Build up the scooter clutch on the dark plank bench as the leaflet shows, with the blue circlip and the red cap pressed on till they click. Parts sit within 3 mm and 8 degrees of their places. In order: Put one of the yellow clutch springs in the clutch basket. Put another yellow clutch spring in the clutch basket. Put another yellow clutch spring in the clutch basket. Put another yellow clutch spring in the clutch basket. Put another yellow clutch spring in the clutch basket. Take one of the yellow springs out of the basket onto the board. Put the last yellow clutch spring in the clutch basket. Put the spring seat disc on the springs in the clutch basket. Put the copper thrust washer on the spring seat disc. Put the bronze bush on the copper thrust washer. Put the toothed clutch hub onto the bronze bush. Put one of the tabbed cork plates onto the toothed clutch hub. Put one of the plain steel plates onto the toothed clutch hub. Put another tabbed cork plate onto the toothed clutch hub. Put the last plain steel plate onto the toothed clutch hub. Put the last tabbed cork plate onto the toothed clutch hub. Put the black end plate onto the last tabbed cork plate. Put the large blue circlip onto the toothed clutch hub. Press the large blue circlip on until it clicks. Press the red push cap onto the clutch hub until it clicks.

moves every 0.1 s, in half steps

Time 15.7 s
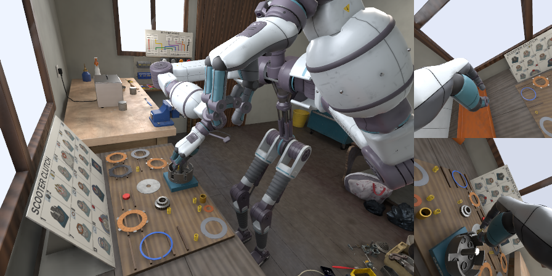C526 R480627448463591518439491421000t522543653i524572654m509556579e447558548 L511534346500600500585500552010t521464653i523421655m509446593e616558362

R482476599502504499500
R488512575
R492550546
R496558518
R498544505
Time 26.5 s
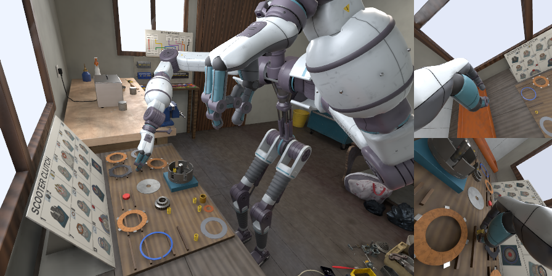C526 R431652474461591487514492401003t522541653i524574655m508554593e449547607 L511534346500600500585500552010t521464653i523421655m509446593e616559362

Rt500506499i501492498m501499496
Rt500506499
Rt501506498m500500496
Rt501507498i501494498m500500496
Rm500500496
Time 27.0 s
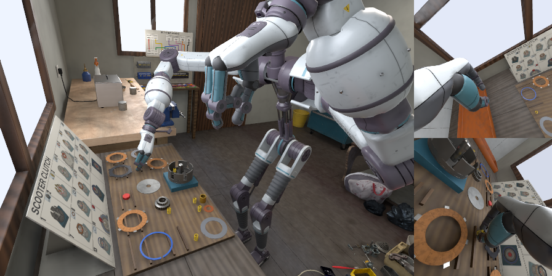C526 R431652474461591487514492401000t521542653i525571655m509554587e449547607 L511534346500600500585500552010t521464653i523421655m509446593e616559362

Rm500500496
hold
R500492500m500500496
R502478499
R506460498500502500500
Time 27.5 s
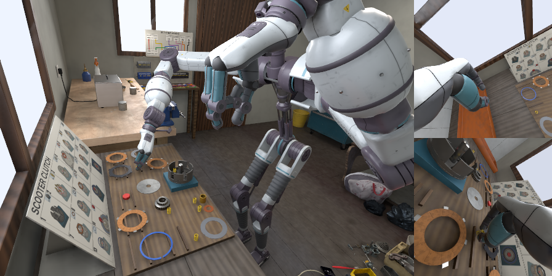C526 R431651474461591487514492401000t521542653i525570654m509554582e449545607 L511534346500600500585500552010t521464653i523421655m509446593e616559362

R512450498500504500500t502507499m500501498
R520454497500512500500
R524466495500524500500
R529480493502534499500m500501499
R533484492500540500500
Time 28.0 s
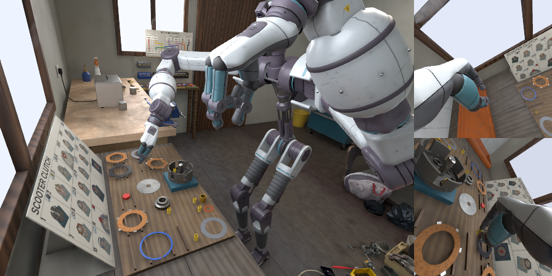C526 R435641474460591493499492400001t521542653i525571655m509555579e450546609 L512534347500600500585500552010t521464653i523421655m509446593e616559362

R536484489500540500500
R539486490500540500500e491524465
R539484490501540502500
R539486490501540502500
R539486490501540502500
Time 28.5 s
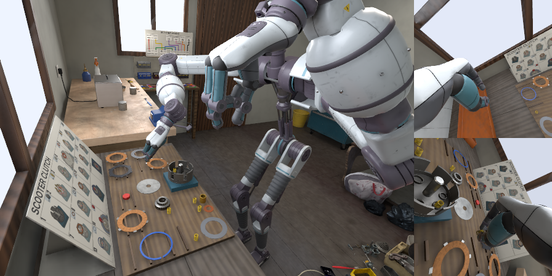C526 R445637472460591507465491407001t521542653i525571655m509555579e448553601 L512534346500600500585500552010t521464653i523421655m509446593e616559362

R541486489501540502500
R539486490501540502500
R539486490503540501500
R539488490503540501500
R538486488503540501500
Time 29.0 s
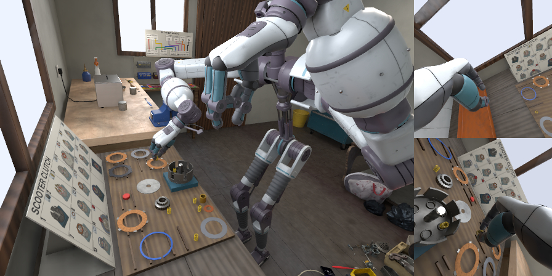C526 R455633470465592520435491425001t521542653i525571655m509555579e446559585 L511534346500600500585500552010t521464653i523421655m509446593e616558362

R538486488503540501500e492502411
R539486490503540501500e491476403
R539486490503540501500e494456398
R537484490502540499500e497448401
R536484489502542499500e501446401
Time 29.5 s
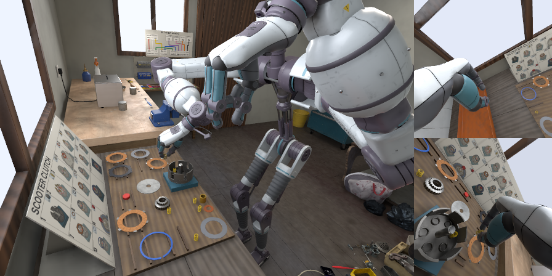C526 R465629469474592530413491451001t521542653i525571655m509555579e444553562 L511534346500600500585500552010t521464653i523421655m509446593e616558362

R537486490502542499500e506448402
R536484489503540501500e510448407
R537484490503540501500e513450414
R535484491502540499500e517448419
R535486491502542499500e517446425
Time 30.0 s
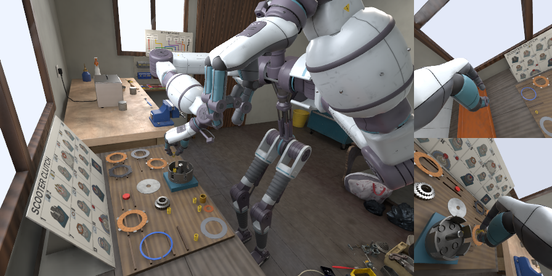C526 R474626467486592537402491484001t521542653i525571655m509555579e447541541 L511534346500600500585500552010t521464653i523421655m509446593e616558362

R531490493502542499500e522448428
R529494491502540499500e521448437
R523514493502534499500e526452437
R521544494502522499500e524462440
R514554497e525468446
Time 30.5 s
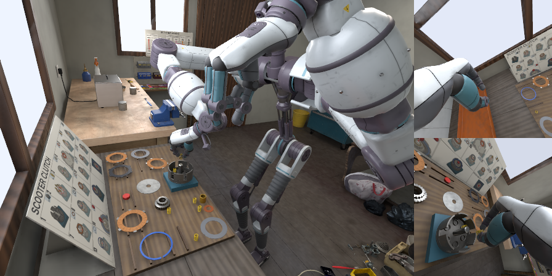C526 R482628466497591540401491514001t521542653i525571655m509555579e452529525 L512534346500600500585500552010t521464653i523421655m509446593e616558362

R508550499e518484461
R499528498e507494485
R500514500t502507498i500495499e502502495
hold
hold
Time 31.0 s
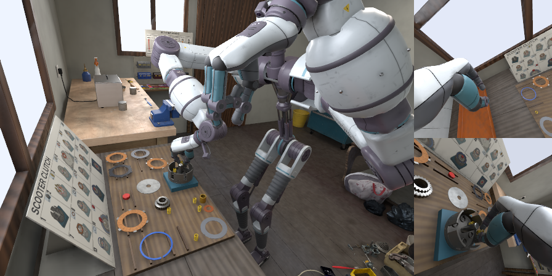C526 R483635466498591541401491515001t522542653i524572655m509555579e455527519 L511534347500600500585500552010t521464653i523421655m509446593e616559362

R500500500
hold
hold
hold
R499514503t501507498i501492498
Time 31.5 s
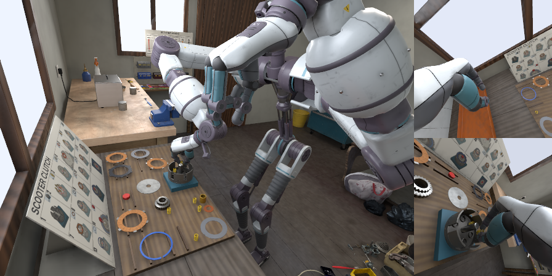C526 R483635466498591541401491515001t522543653i524572655m509555579e455527520 L511534346500600500585500552010t521464653i523421655m509446593e616559362

R500526504t502510497i502489496
R500530504
R500522500t502512496i502488496
R500514500
hold
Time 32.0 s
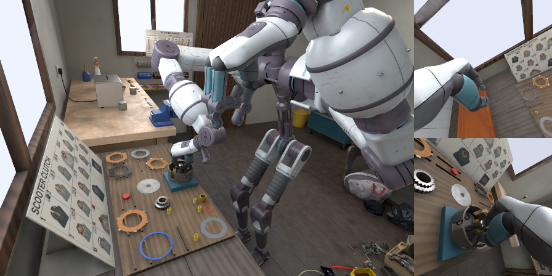C526 R483641466498591541401491515000t522543653i524571655m509555579e455531519 L511534346500600500585500552010t521464653i523421655m509446593e616559362

hold
hold
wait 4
R501502502
R503506501
R503508501
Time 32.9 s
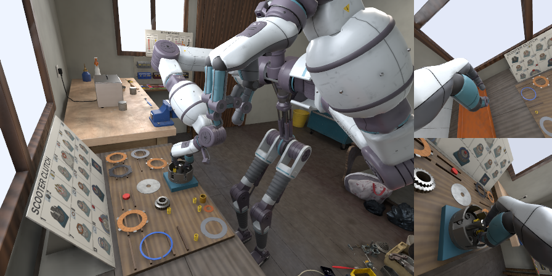C526 R483641466498591541401491515000t522543653i524571655m509555579e455532519 L512534346500600500585500552010t521464653i523421655m509446593e616559362

R500506500
R498504501
R500506500
R500500500
hold
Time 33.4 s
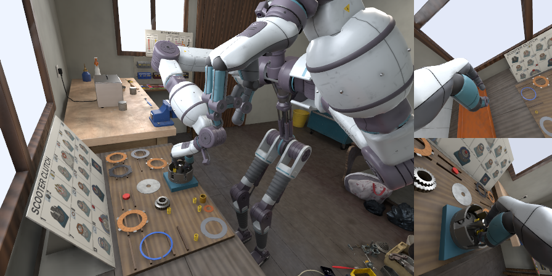C526 R483642466498591541401491515000t522543653i524571655m509555579e455532518 L512534346500600500585500552010t521464653i523421655m509446593e616559362

hold
hold
hold
hold
R500496500
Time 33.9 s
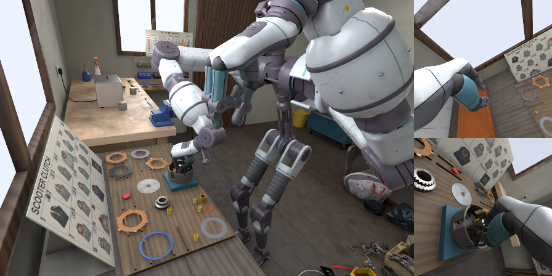C526 R483642466498591541401491515000t522543653i524571655m509555579e455532519 L512534346500600500585500552010t521464653i523421655m509446593e616559362

R500494500
hold
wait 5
Rt501511497
hold
hold
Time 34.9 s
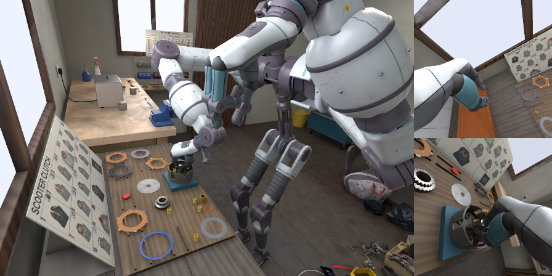C526 R483641466498591541401491515000t522543653i524571655m509555579e455532519 L511534346500600500585500552010t521464653i523421655m509446593e616559362

hold
R501498497
R501500497
R501502497
R500506500
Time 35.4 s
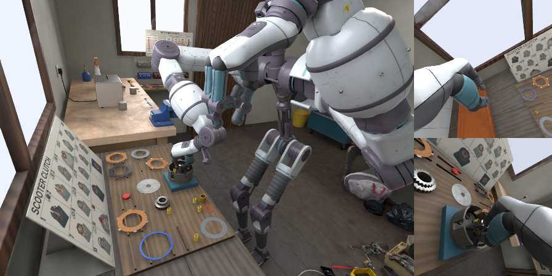C526 R483641466498591541401491515000t521543653i524571655m509555579e455532518 L512534346500600500585500552010t521464653i523421655m509446593e616559362

R500506500
R500506500
R500506500
R500500500
hold
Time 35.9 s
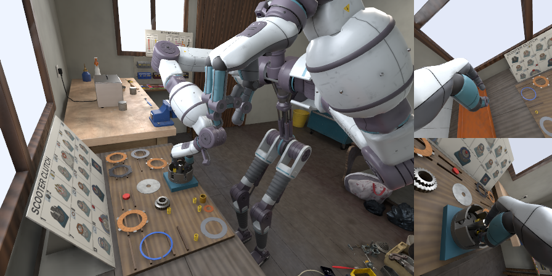C526 R483642466498591541401491515000t521543653i524571655m509555579e455532518 L512534346500600500585500552010t521464653i523421655m509446593e616559362

hold
hold
hold
hold
hold
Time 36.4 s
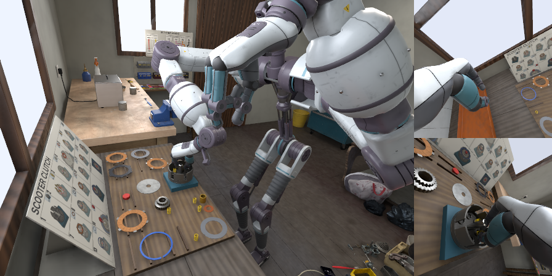C526 R483642466498591541401491515000t521543653i524571655m509555579e455532518 L512534346500600500585500552010t521464653i523421655m509446593e616559362

R498496501
R500492500
R500492500
hold
hold
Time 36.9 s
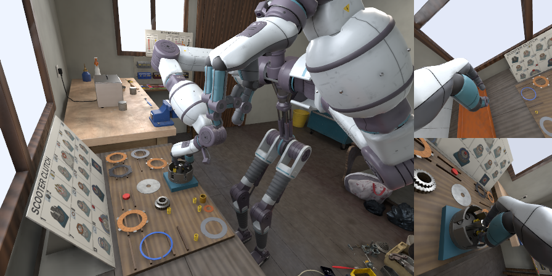C526 R483641466498591541401491515000t521543653i524571655m509555579e455531519 L512534346500600500585500552010t521464653i523421655m509446593e616559362

hold
hold
Rt504512497
hold
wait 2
R499502498
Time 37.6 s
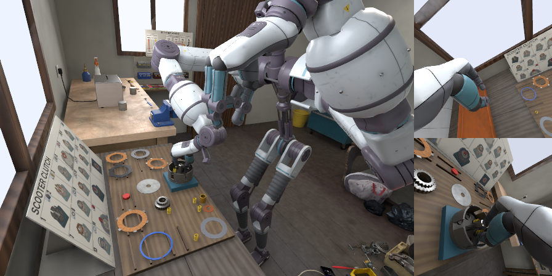C526 R483641466498591541401491515000t522543653i524571655m509555579e455531519 L511534346500600500585500552010t521464653i523421655m509446593e616559362

R499502496
R499504498
R499506498
R498506501
R498506501
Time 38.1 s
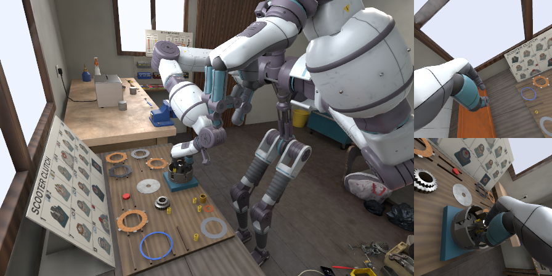C526 R483642465498591541401491515000t522543653i524571655m509555579e455532518 L511534346500600500585500552010t521464653i523421655m509446593e616559362

R500506500
hold
hold
R500500500
hold
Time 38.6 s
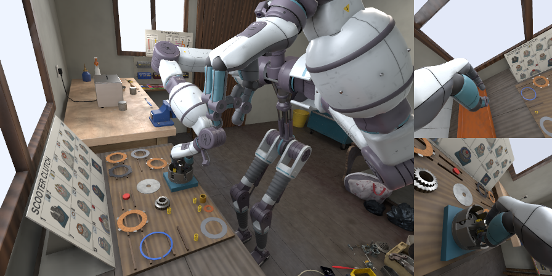C526 R483643465498591541401491515000t522543653i524571655m509555579e455533518 L511534346500600500585500552010t521464653i523421655m509446593e616559362

hold
Rt501506498i501494498
Rt500501500i500499500
Rt500499500i500501500
hold
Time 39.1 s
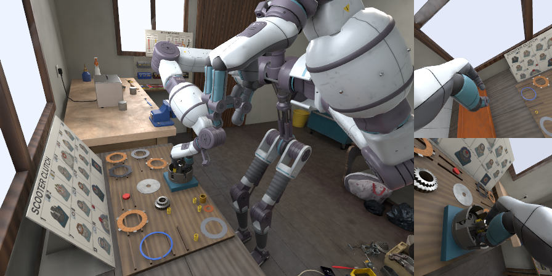C526 R483643465498591541401491515002t522542653i524572655m509555579e455533518 L511534346500600500585500552010t521464653i523421655m509446593e616559362

Rt500499500i500501500
hold
Rt501497500i500503500
hold
Rt500499500m500500502
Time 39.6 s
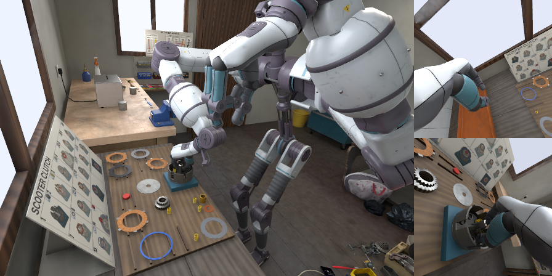C526 R483643465498591541401491515006t522539653i524575655m509555579e455533518 L511534346500600500585500552010t521464653i523421655m509446593e616559362

Ri499502500
Rt499501500m500499508
Rm500499505
Rm500497506
Rm500498505
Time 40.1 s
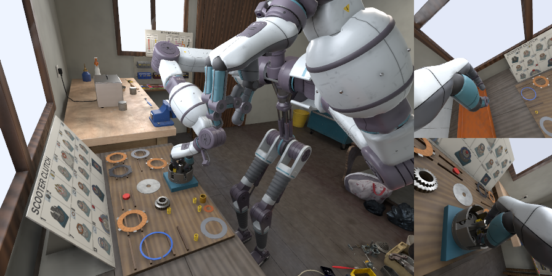C526 R483643465498591541401491515006t522539653i523577655m509554585e455533518 L511534346500600500585500552010t521464653i523421655m509446593e616559362

hold
R500488500m500500503 L500510504
R500468500m500501502 L498530511497498499500
R496442506 L494556519492496496500
R489422515497498499500m500501501e492436535 L493578528490496495500
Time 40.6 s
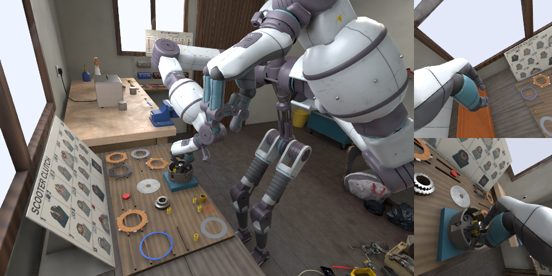C526 R483637466498591541401491515005t522539653i523577655m509553591e455529520 L511540348501600498584500554010t521464653i523421655m509446593e618561362

R474420533494492496500m500501501e485414563 L491592533490494495500
R457430557492482495500m500501501e476416601 L491598538490494495500
R445446574489478493500e471432633 L489602540489494493500
R437452581487476494500 L489602540489494493500
R434454580487476494500 L489602538489494493500
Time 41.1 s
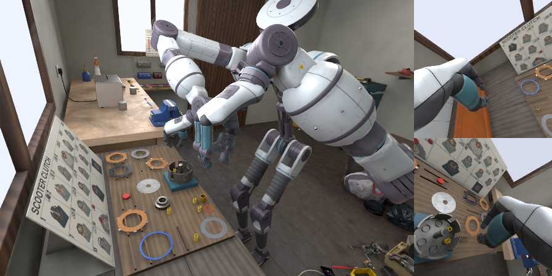C526 R471621479496594533400496501006t522539653i523577655m509554593e449510546 L509565357506599488581502558010t521464653i523421655m509446593e624570364

R438454579487476494500 L490604536489494493500
R440454578485476495500 L491604538489494493500
R438456579485476495500e516476691 L491604538489494493500
R436456580485478495500 L491602538490492495500
R436454580487478494500 L491602538487492494500e495536515
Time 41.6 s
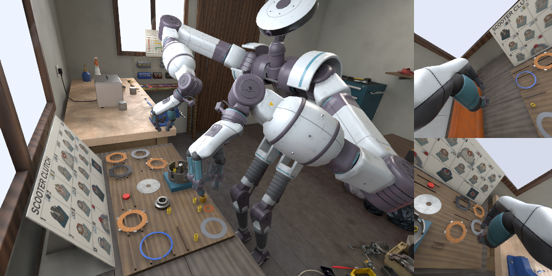C526 R454609499495598520402499480006t522539653i523577655m509554593e451504592 L507591365512597480578504563010t521464653i523421655m509446593e625581368

R438456579486476492500 L491604538487494494500
R435454578485476493500 L490602536487494494500
R438458579485476495500 L491606538489494493500
R436454580485476495500 L490602536489494493500
R438458574485478495500 L491598533489494493500e478546521
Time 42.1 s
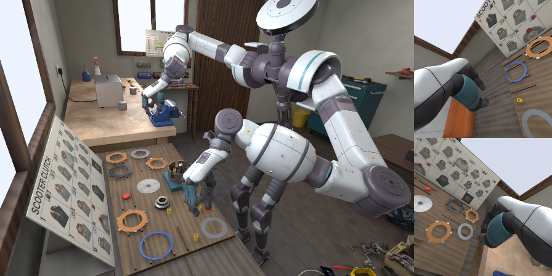C526 R438597518498600508409501459006t522539653i523577655m509554593e468514638 L504617374518594471574506567010t521464653i523421655m509446593e622592373

R442462567485480495500e576582612 L490590531490494495500e480540520
R454470554490484497500e559576578 L493572526490496497500e481534518
R466476541493488498500e541556551 L494552517493496498500e486526514
R481488522e521532528 L497532510497498497500
R493494509497496499500 L499512503
